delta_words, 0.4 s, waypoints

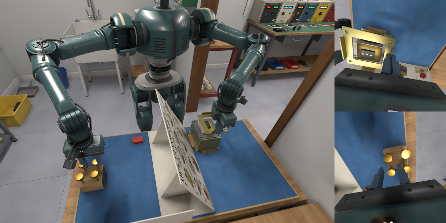R -243 558 341, 1 100 0, -98 1 -22, 36. L 235 538 498, 0 100 0, 20 0 -98, 2. Base. Camera 693, 3 66 75, 100 -4 0

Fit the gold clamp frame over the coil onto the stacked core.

R left 42 up 1 near 32 tipaway 0 L left 3 down 1 near 1 tipaway 0 close 2
